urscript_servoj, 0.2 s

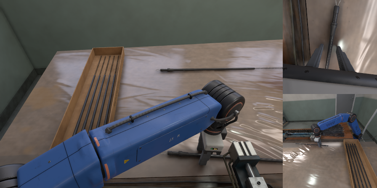R joints 60 34 63 0 83 36, 692 -804 13, 0 0 -100, 99 -11 0, 44. Camera 363 -618 634, 73 3 -68, -1 -100 -5
servoj([1.0476, 0.5872, 1.0974, -0.0021, 1.4573, 0.6340])
rq_move(167)

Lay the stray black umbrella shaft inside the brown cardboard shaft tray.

servoj([1.0469, 0.5877, 1.0962, -0.0025, 1.4593, 0.6348])
rq_move(247)
